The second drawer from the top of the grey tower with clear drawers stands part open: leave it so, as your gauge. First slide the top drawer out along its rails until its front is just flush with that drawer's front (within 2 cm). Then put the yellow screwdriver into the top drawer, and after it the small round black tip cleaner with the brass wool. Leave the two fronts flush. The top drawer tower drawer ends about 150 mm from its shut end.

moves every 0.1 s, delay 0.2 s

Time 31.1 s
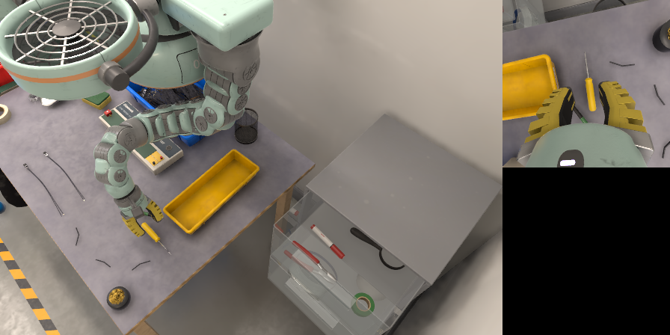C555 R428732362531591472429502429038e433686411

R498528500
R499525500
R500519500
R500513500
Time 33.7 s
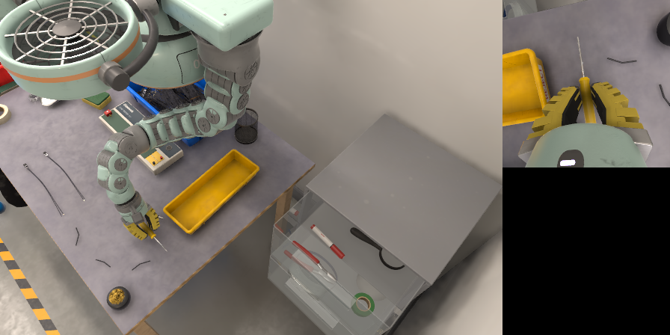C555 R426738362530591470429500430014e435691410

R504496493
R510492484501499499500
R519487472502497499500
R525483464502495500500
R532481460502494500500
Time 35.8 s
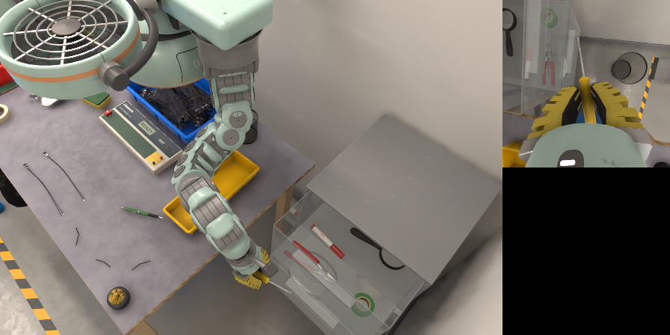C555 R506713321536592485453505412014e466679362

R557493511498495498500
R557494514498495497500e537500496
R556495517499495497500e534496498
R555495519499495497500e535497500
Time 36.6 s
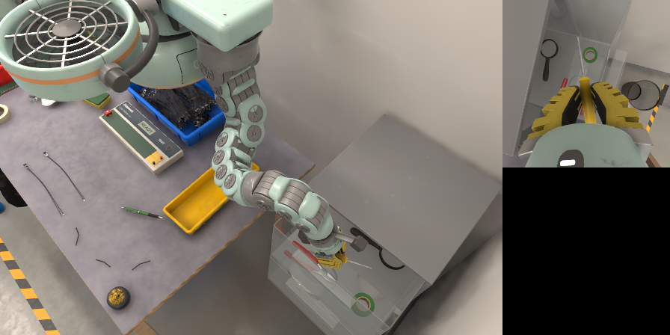C555 R552709332544589487465504406014e495678358

R515541509501495499500
R506548504501495500500
R505548503501495500500
R507548504501495500500
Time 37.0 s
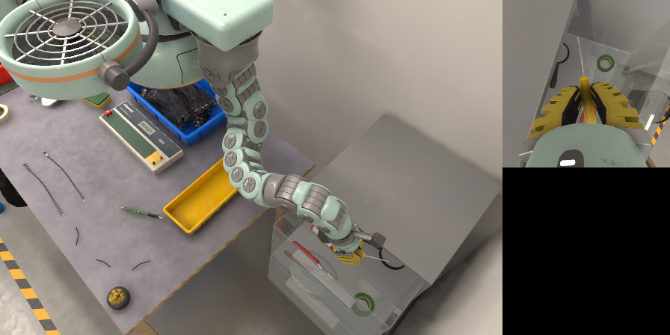C555 R564721337547588492472506404014e505684362

R509547507501495500500
R511546509501495500500
R513545511501495500500
R515543512501496500500
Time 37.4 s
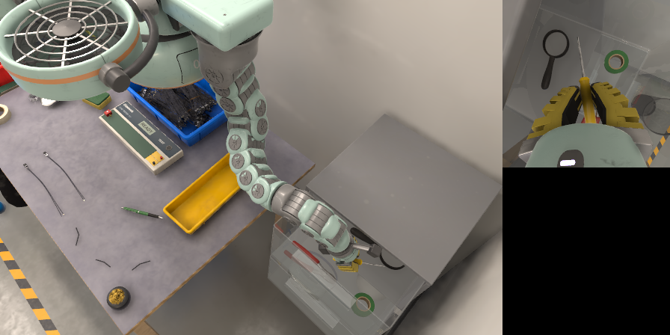C555 R567740340547588498480508402014e510694366

R515542512500496500500
R512539511500497501500
R509534508500498500500
R504527503500499500500
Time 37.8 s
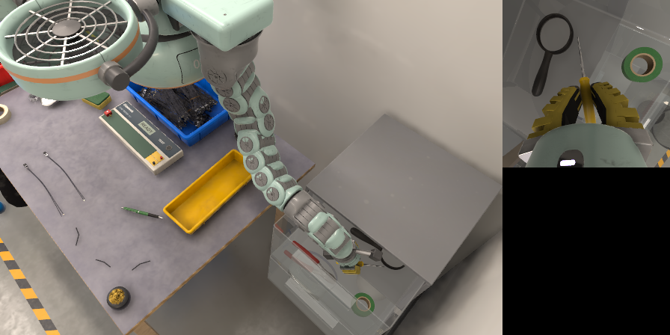C555 R574757345547588502486510401014e519700370

R500520500
R499511499
hold
hold
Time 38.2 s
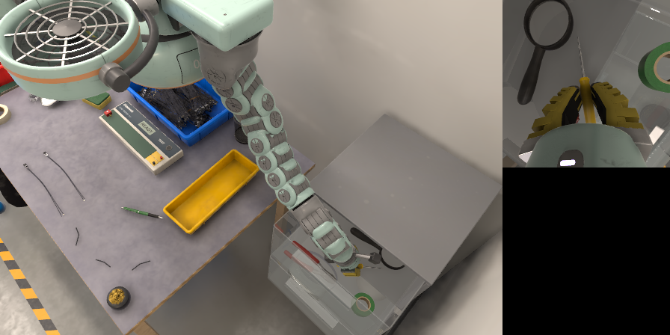C555 R576767346547588503488510401014e526702372

R500501500500500500513
hold
hold
R499500499
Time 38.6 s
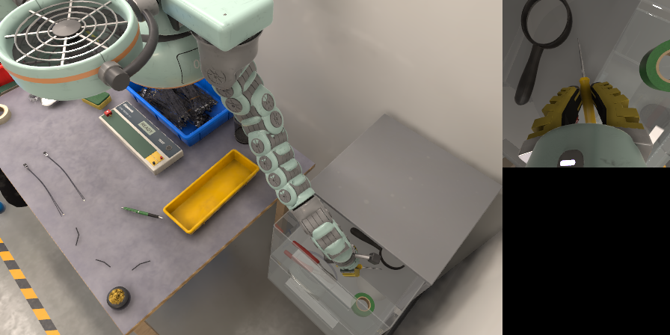C555 R576767346546588503487510401015e527702372

R499499497
R499492497
R499482498500501500500
R493470495500502500500
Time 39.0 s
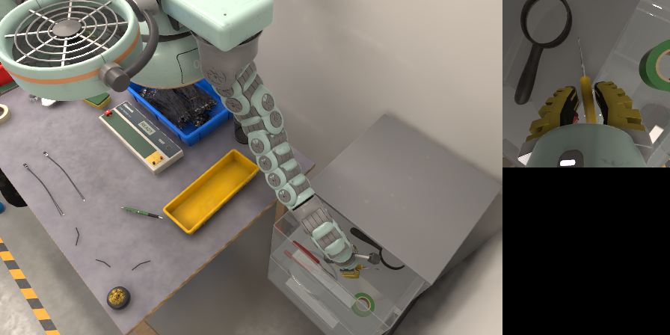C555 R576767346546589503487510401027e526702372

R487461490499503500500
R483454486499504500500
R482453485499504500500e473480486
R483452486499505500500e476477486
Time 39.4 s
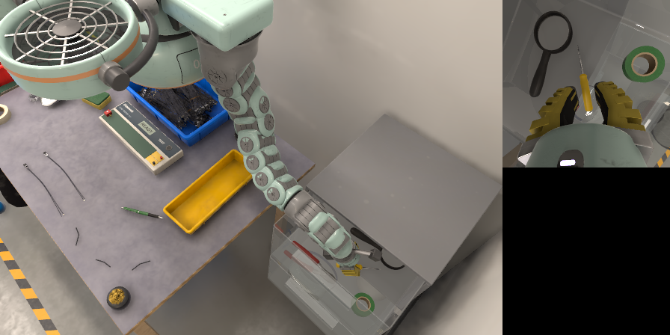C555 R572754343546589500484508402027e519701371

R484451488499505500500e478475486
R488449492499505499500
R490448494499505500500
R491447494499506500500
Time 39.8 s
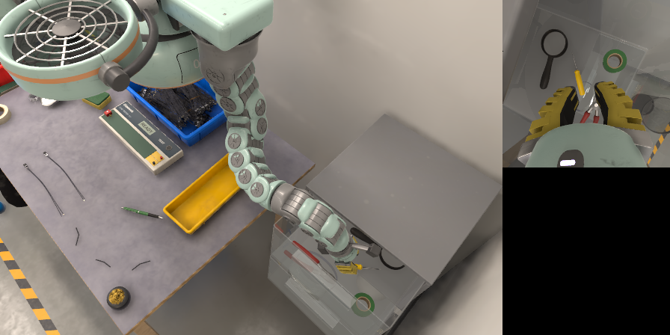C555 R566735339546588495478506403027e509693366

R490449492499507500500
R482459487500509500500
R473471481500512501540
R461486473501516502540
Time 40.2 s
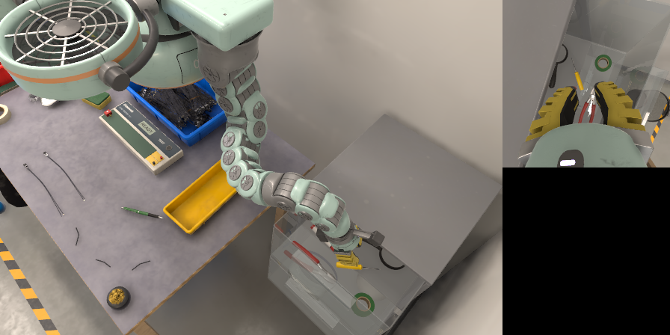C555 R562714336546588489469504405027e504682361

R454498469501519502540
R449505469501520502540
R448506471501520501540
R448506473501520501533
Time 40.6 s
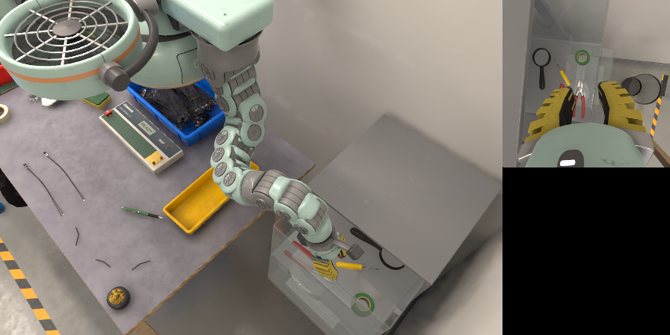C555 R546709325541589479448504415040e494677358

R446506474501520501500
R445507477501520502500
R445507480501520502500
R444507483501520502500
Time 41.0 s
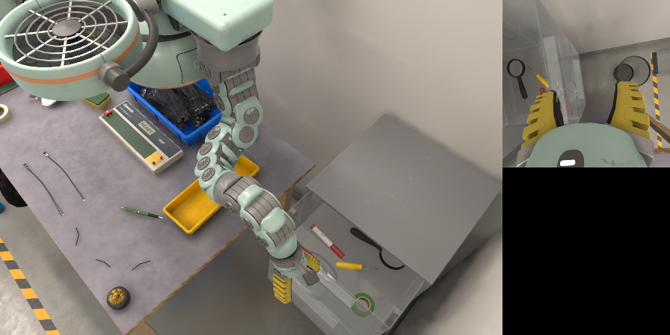C555 R524712315533590471427504432074e482676359

R444507485500520501500
R443508487500520501500
R442508489500519501500
R441507491500519501500
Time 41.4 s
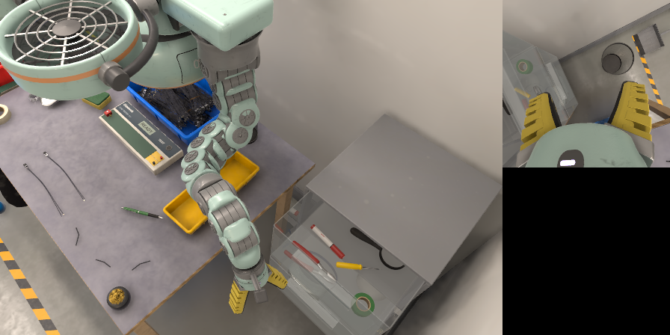C555 R502715308522591464411504455079e472676362

R442507493500519501500
R442508496500519501500
R442508499500519501500
R441509502500519502500
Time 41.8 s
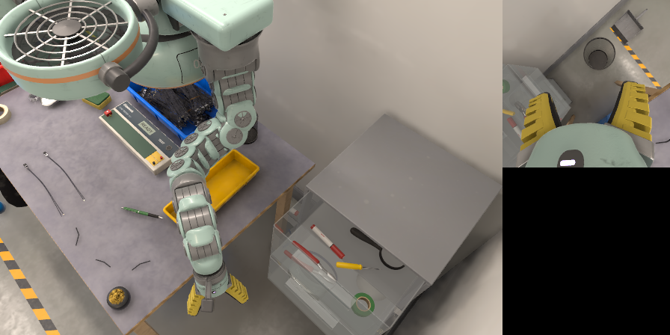C555 R478718305511591460402503480079e463677365

R442508504500519502500
R442508506500518501500
R441508508499518501500
R443509511499518501500
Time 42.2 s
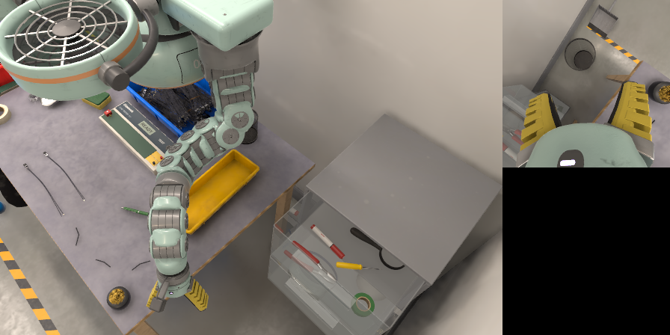C555 R454721306499591459400502507079e456679368

R444509514500518501500
R446508516500517502500
R450507516499516502500
R462506513499512502500e484514506
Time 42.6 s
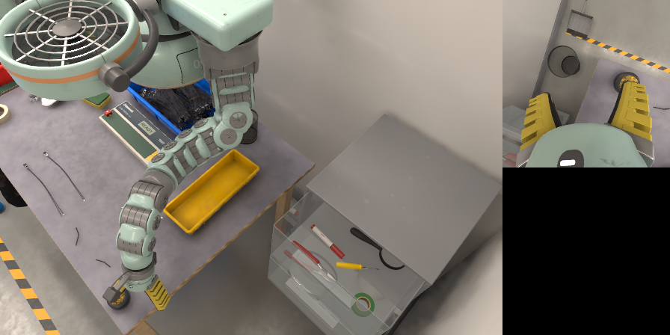C555 R431725311488591460405501531079e450680371

R474505509500508501500
R486499503499504501500
R495501502500502500500
hold
